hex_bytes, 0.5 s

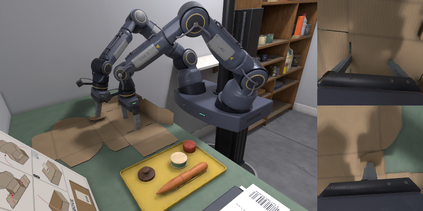R -312 397 771, -23 96 -16, -56 0 83, 0. L -148 410 711, -1 100 0, -56 0 83, 110. Base. Camera 1205, -3 43 90, 100 6 0

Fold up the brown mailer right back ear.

7EF8007CD800800800FFF8017DC7BF800800800000800800800
